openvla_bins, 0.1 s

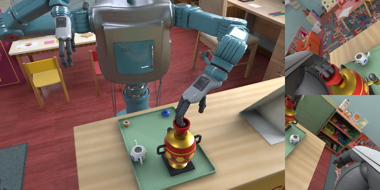R -263 -144 806, 3 79 61, 9 61 -79, 96, tips 15 -12 123, 21 106 124, 4 106 125. L 151 63 682, 3 80 60, 82 -36 45, 75, tips 15 -2 125, 22 -92 125, 4 -92 124. Base. Camera 682, -3 -79 -61

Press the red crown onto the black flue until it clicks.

128 128 128 128 128 128 255 128 128 128 128 128 128 128 128 128 129 130 130 128 128 128 199 128 128 128 128 128 128 128 128 128 128 128 128
